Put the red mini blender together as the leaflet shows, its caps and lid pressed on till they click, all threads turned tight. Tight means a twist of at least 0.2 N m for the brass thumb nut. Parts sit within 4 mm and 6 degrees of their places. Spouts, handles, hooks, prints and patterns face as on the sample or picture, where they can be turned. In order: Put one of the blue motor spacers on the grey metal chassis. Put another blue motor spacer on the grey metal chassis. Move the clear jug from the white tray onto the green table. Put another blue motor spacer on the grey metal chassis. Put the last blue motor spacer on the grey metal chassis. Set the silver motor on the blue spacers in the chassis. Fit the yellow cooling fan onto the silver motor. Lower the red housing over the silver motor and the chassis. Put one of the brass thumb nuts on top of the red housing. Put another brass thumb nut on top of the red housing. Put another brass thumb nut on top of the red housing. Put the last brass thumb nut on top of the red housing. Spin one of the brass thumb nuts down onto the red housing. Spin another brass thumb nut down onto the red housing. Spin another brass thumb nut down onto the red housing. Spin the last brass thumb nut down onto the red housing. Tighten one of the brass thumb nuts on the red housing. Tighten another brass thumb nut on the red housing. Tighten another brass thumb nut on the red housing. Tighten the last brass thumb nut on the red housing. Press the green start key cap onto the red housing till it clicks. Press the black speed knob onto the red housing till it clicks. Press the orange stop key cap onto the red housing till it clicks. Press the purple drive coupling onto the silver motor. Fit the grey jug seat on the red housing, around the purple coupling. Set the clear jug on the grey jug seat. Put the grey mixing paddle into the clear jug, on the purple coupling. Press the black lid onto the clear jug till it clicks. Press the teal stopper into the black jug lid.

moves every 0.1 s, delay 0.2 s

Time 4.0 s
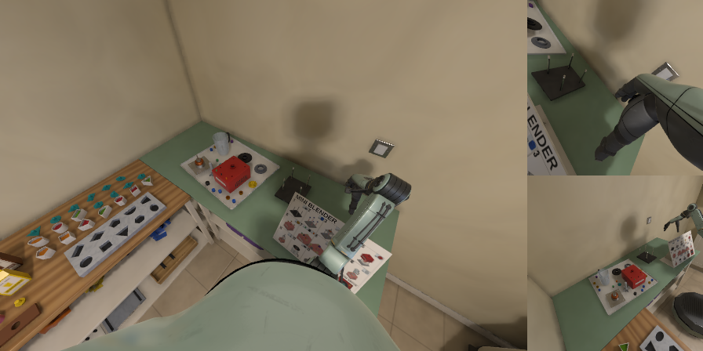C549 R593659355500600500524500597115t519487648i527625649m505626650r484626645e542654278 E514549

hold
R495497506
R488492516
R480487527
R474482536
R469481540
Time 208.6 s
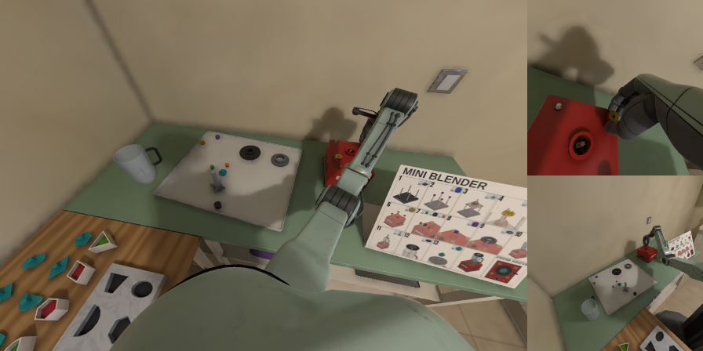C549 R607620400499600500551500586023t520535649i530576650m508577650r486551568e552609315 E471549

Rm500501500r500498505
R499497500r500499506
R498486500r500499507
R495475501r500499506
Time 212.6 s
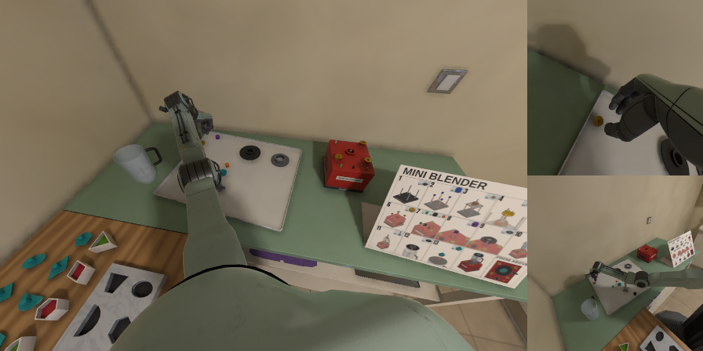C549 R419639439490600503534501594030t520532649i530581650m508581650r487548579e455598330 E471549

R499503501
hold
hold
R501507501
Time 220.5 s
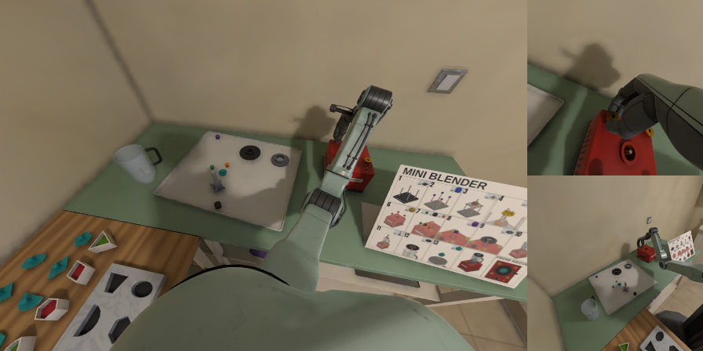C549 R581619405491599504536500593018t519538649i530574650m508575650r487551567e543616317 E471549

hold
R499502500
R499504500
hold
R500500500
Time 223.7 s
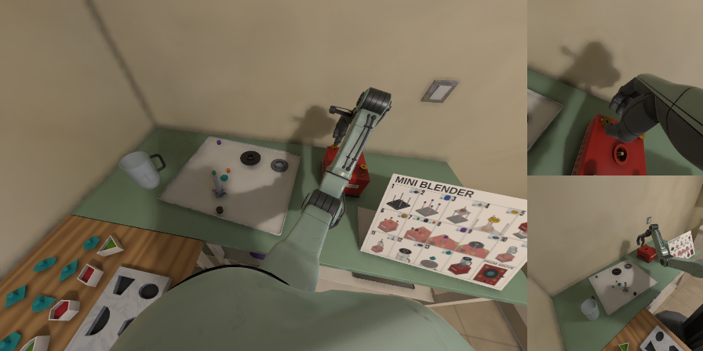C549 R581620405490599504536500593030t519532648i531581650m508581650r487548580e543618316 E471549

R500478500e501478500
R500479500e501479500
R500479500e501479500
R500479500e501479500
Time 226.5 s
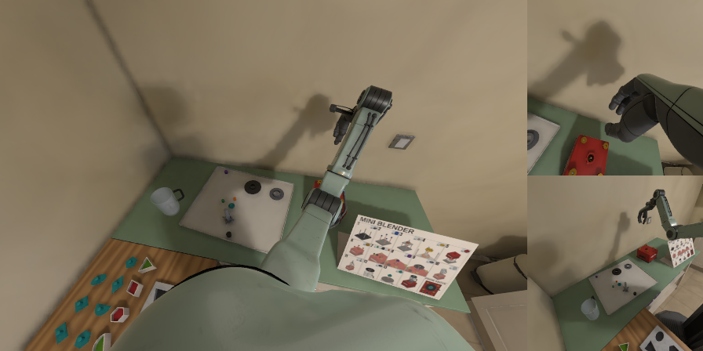C549 R581619406490599504536500593030t519532648i531581650m508581650r487548580e543617317 E471549

R500491500e500490499
R500495499e501495500
R500498499500500501500
R500499500
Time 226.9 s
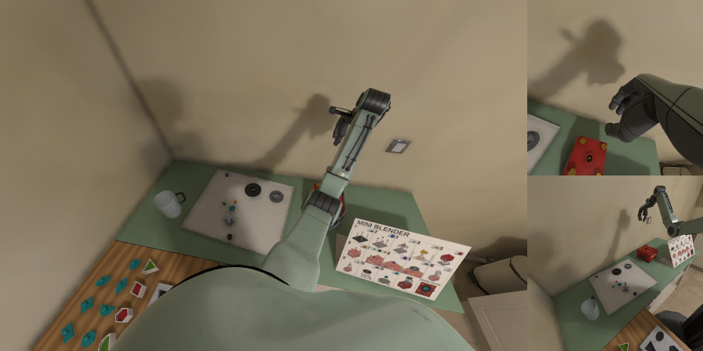C549 R580620406491599504536500593030t519532648i531581650m508581650r487548580e543617316 E471549

hold
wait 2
Rt504501501i500504500m500501500
Rt531515498i502521501m501514504r500499506
Rt555538484i503554492m501549504r499507535
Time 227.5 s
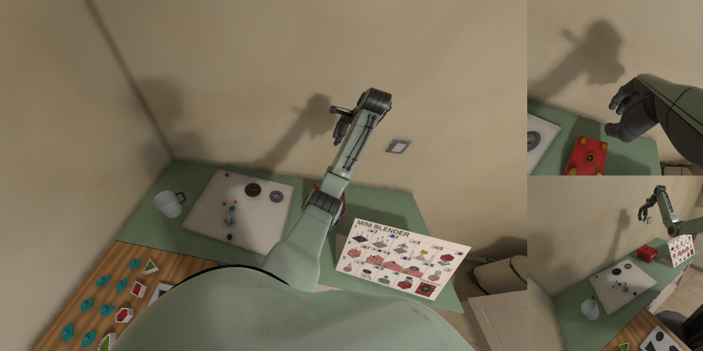C549 R580620405490599504536500593030t519532648i531581650m508581650r487548580e543616316 E471549

Rt556559464i503577472m499571493r494553562
Rt527568450i501558473m497579472r486611538
Rt495556455i500530480m497553470r488611500
Rt485533474i500511490r500566478
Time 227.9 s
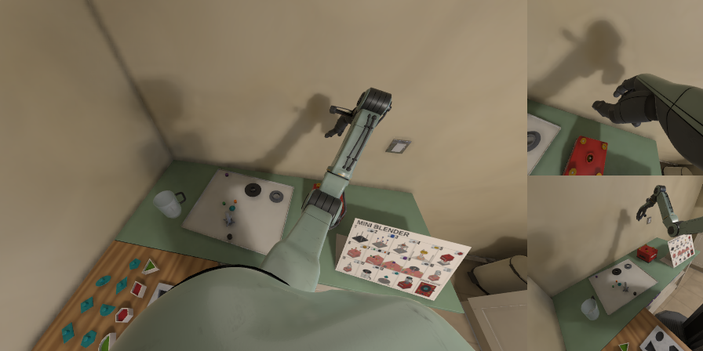C549 R580620405490599504536500593047t575567634i534636642m509629654r484557621e543616316 E471549

Rt494510491i501506494m499502498r503514490
Rt499496506i502496504m500477516r503492506
Rt493486517i502483515m500411523r504447521
Rt481480520i503475519m501377478r509395495
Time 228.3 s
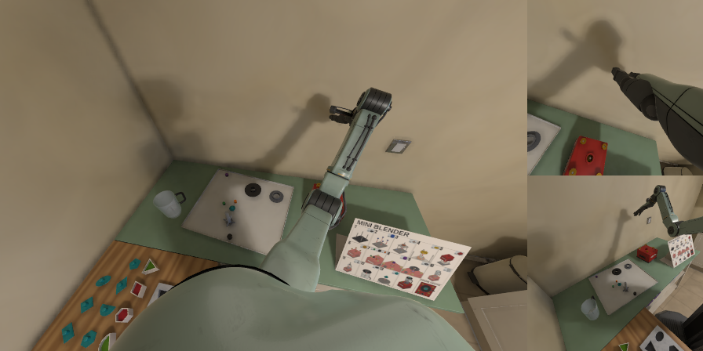C549 R580620405490599504536500593034t574622590i534668620m506680626r476666624e543616316 E471549

Rt470479516i502473517m501403435r510397448
Rt475486507i501482510m501459437r505441430
Rt488492502r502486455
Rt497498499i499495502m500500492
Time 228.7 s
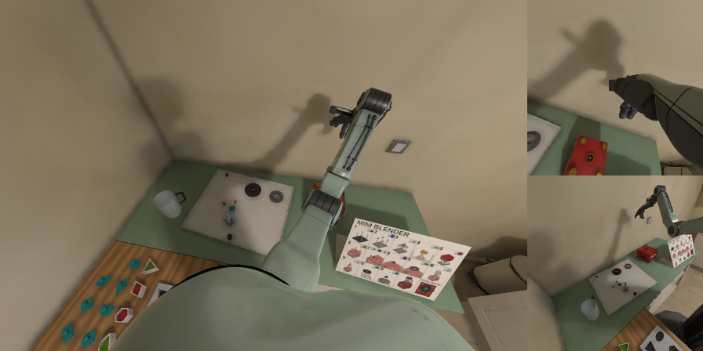C549 R580620405490599504536500593000t554601612i538643639m507553612r485558620e543616316 E471549

Rt500498500m500501493r500501493
R499501500m500501495r500501495
R498505499500502499500
R497510498500504499500
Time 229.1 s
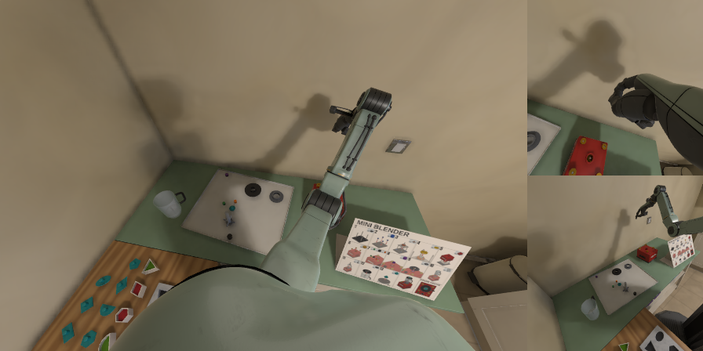C549 R580620405490599504536500593000t542595613i537632645m507548580r487545574e543616316 E471549

R497515497500505499500
R496519496499506500500
R495522496499508499500
R495524495500509499500
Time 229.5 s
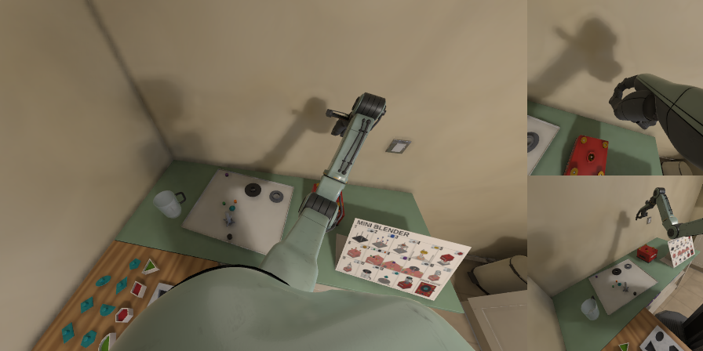C549 R580624405491599505541500591000t542593614i537632645m507548577r487545571e541621315 E471549

R494524495500509499500
R494524495499509499500
R494524496499509499500
R495525496499508499500
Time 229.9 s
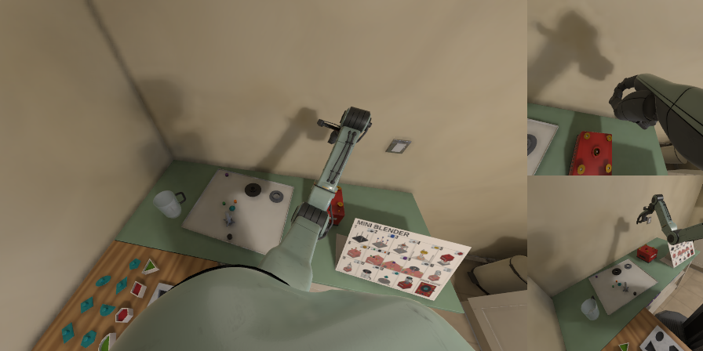C549 R577635403492600505552500585000t542593614i537632645m507548577r487545571e535629312 E471549

R494525496499508499500
R495525495500509499500
R495525495500509499500
R494525495499509499500
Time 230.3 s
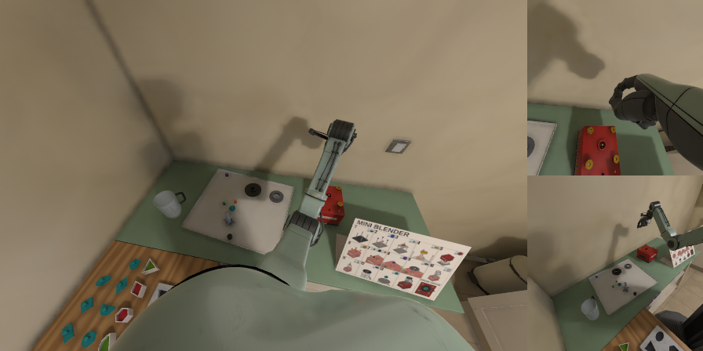C549 R575646401494600505563500578000t542593614i537632645m507548577r487545571e530636308 E471549

R494524495499509499500
R495524496499509499500
R494525496499509499500
R494525496499509499500
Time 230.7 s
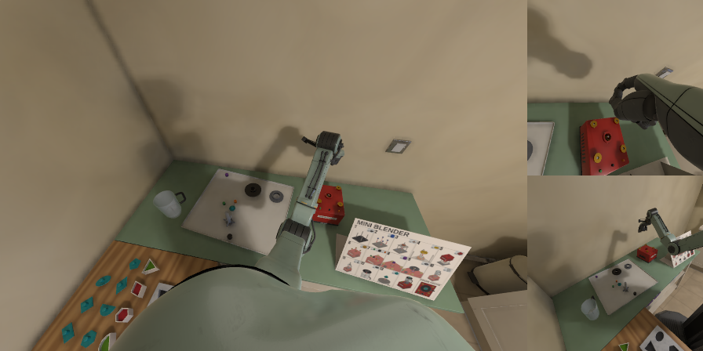C549 R573657399496600505573500568000t542593614i537632645m507548577r487545571e524642304 E471549

R495525495499508499500
R495524495499508499500
R495525495499509500500
R494524496499509500500
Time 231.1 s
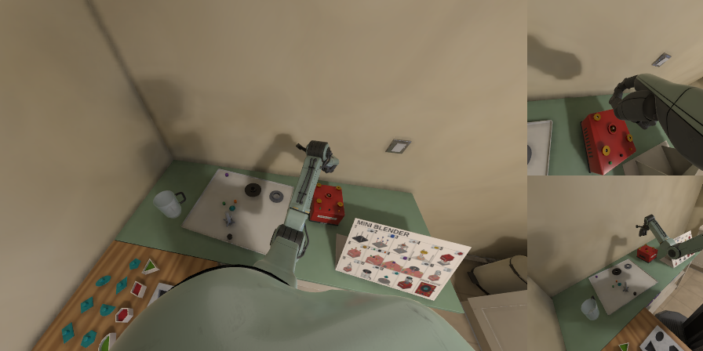C549 R571668397498600504582500558000t542593614i537632645m507548577r487545571e520646301 E471549

R494525496499509499500
R495525496499509499500
R495525496499509499500
R495524495499509499500
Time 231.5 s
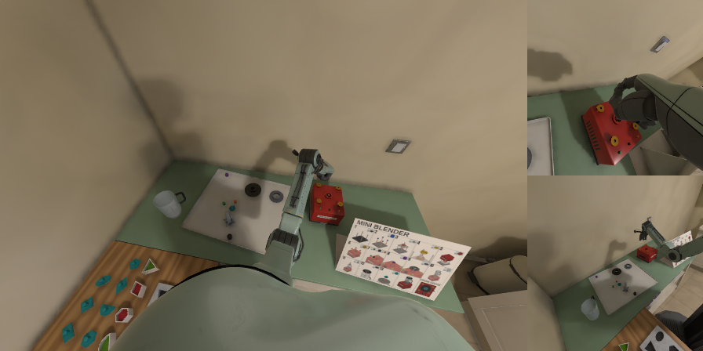C549 R568679395499600502589500546000t542593614i537632645m507548577r487545571e516648299 E471549

R495525495499509500500
R494524496499508500500
R495523496499508500500
R496521496500507499500
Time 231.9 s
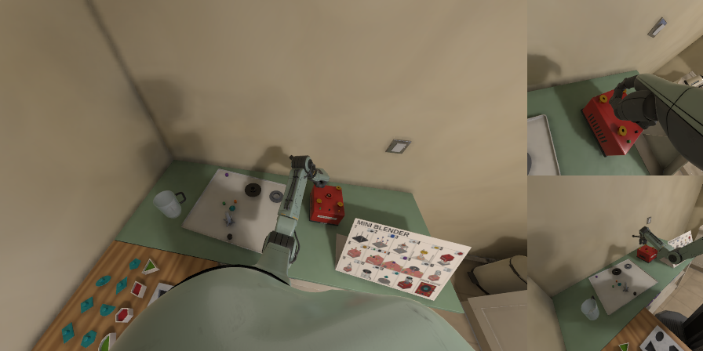C549 R566690393500600501595500533000t542593614i537632645m507548577r487545571e513650298 E471549

R497518498500505499500
R498515499500503500500
R499511499
R500507499
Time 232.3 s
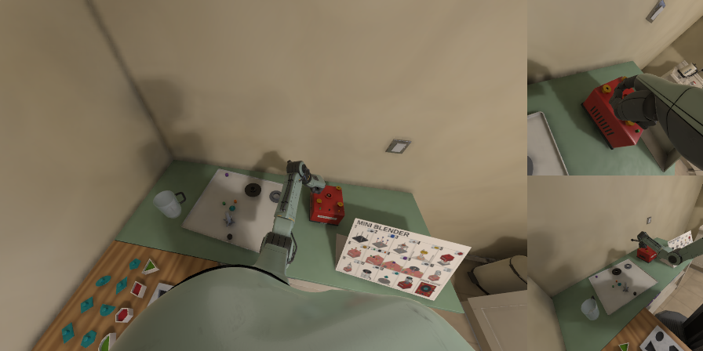C549 R565699391501600500597499523000t542593614i537632645m507548577r487545571e511650298 E471549

R500503500
hold
hold
R484500510
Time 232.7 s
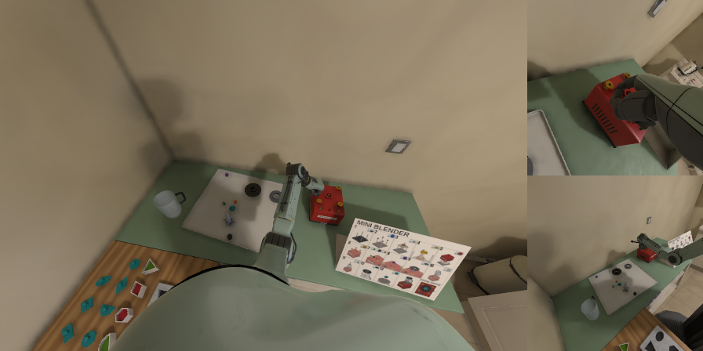C549 R564703391500600500598500522000t542593614i537632645m507548577r487545571e511650298 E471549

R473500520
R487500527
R509500531i503500500
R526500514i502501500
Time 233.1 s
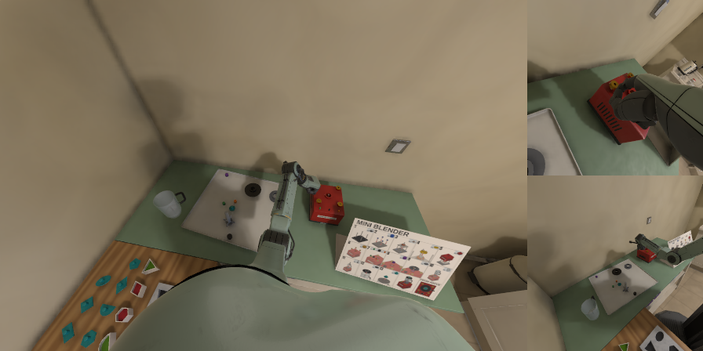C549 R558703397500600500598500521000t542593614i535631645m507548577r487545571e509646304 E471549

R533500491500500501500i502503499
R517500473i500501500
R493499465i498501500
R473500482
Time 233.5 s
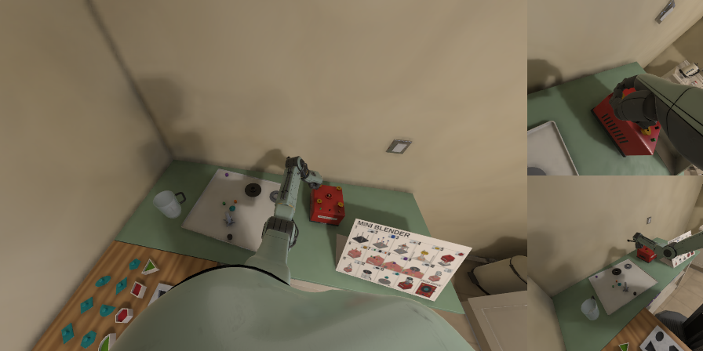C549 R566703400500600500598500522000t542593614i539631645m507548577r487545571e513643306 E471549

R466500508i499497501
R483501526
R507502533i503498501
R525501518i501500500
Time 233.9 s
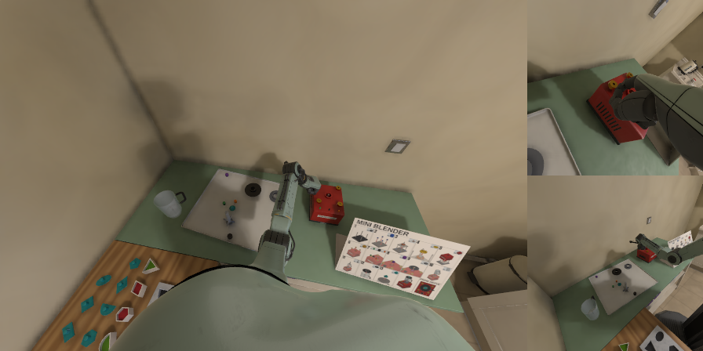C549 R559703395500600501598500521000t542593614i534633645m507548577r487545571e510649301 E471549

R532499494
R519498475
R496499465
R476500479
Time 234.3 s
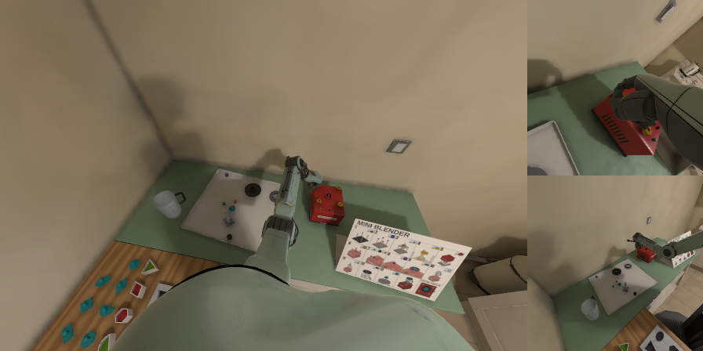C549 R566703401500600499598500522000t542593614i538632645m507548577r487545571e513642307 E471549

R466501504
R479501523
R502501532
R521501522
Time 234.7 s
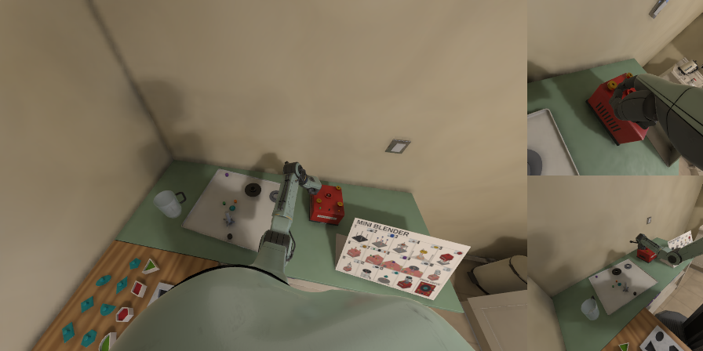C549 R560703394500600500598500521000t542593614i534633645m507548577r487545571e510649301 E471549

R532499500
R524499479
R501499467
R479500474
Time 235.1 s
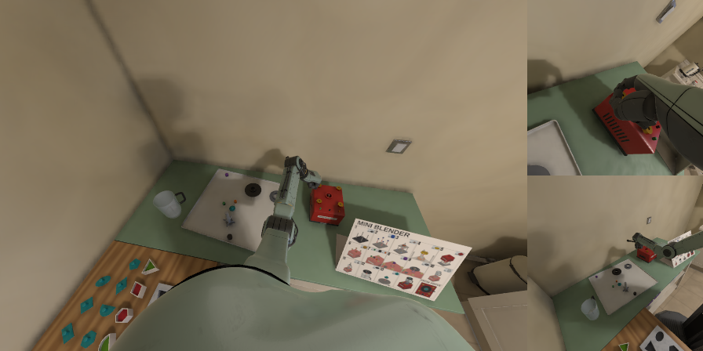C549 R565703401500600500598500522000t542593614i538631645m507548577r487545571e513642307 E471549

R467501498
R475501520
R497501531
R517501526
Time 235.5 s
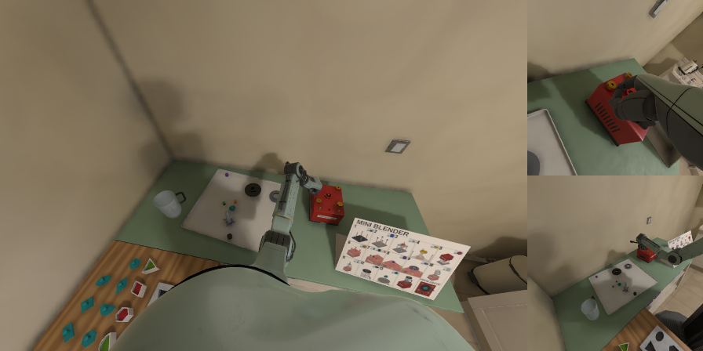C549 R560703394500600501598500521000t542593614i536632645m507548577r487545571e510649300 E471549

R530499504
R528499482
R506499469
R483499471
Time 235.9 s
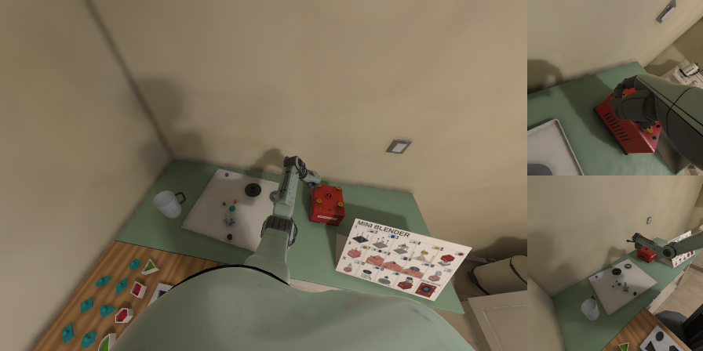C549 R565704401500600499598500521000t542593614i538631645m507548577r487545571e513642307 E471549

R469500493
R471501516
R492501530
R513502531i503500500
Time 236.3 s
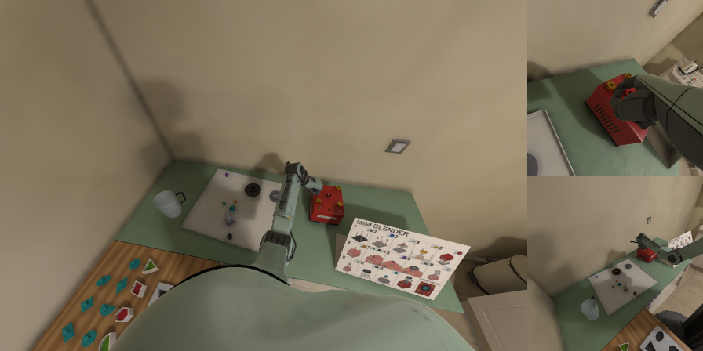C549 R561703394500600501598500521000t542593614i535633645m507548577r487545571e510650300 E471549

R528500510i502503499
R530499486
R511499470
R488499467
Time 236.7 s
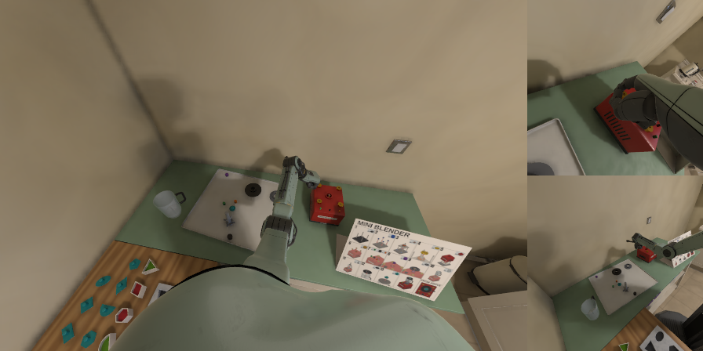C549 R564704402500600499598500521000t542593614i537631645m507548577r487545571e513642307 E471549

R471500488i499498501
R468501513
R487501528
R509501533i503499500
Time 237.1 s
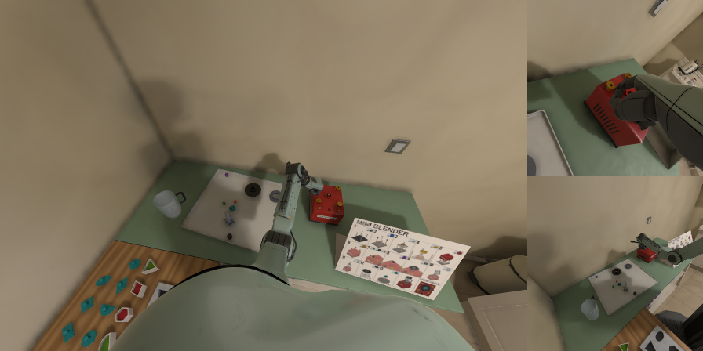C549 R562703393500600501598500521000t542593614i537632645m507548577r487545571e510650300 E471549

R526500515i502501499
R532499490
R516499472i500501500
R492499466
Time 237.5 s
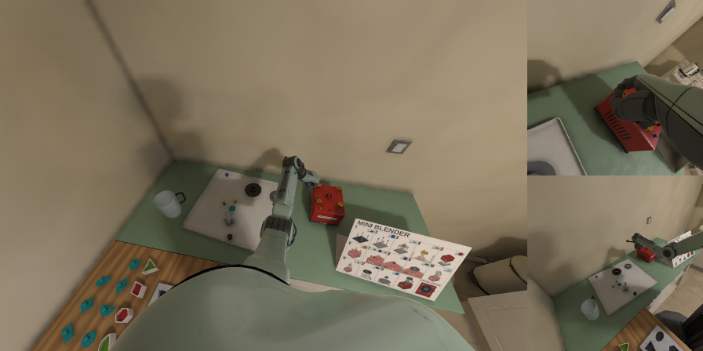C549 R563704402500600499598500521000t542593614i537631645m507548577r487545571e513642308 E471549

R473500484
R466501509
R483502526
R505501533i503498500
